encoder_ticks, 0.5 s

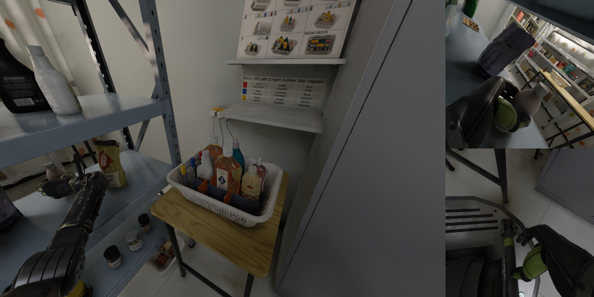R joints -16 34 -63 71 -19 -24 124, 58 -183 319, -30 48 -82, 73 -44 -53, 55, tips 15 12 124, 24 82 125, 6 82 125, -10 40 66, -21 39 59. L joints 56 21 -5 39 -60 -66 161, 662 609 873, 75 62 -23, 64 -77 -1, 43, tips 15 -15 124, 20 -74 125, 4 -74 125, -13 -75 121, -27 -73 109. Torso joints 291. Base. Head -7 30. Camera 111 -10 1286, 86 -11 -50, -12 -99 0
1869,2433,1332,2859,1832,1770,3457,55,15,12,124,24,82,125,6,82,125,-10,40,66,-21,39,59,2680,2288,1992,2487,1363,1300,3881,43,15,-15,124,20,-74,125,4,-74,125,-13,-75,121,-27,-73,109,291,0,0,2048,1969,2387

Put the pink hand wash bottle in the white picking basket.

1868,2433,1332,2859,1832,1770,3457,55,15,12,124,24,82,125,6,82,125,-10,40,65,-21,39,59,2683,2290,1999,2517,1371,1289,3848,29,17,-45,117,20,-58,122,5,-64,123,-12,-71,121,-27,-72,109,291,0,0,2048,1969,2387
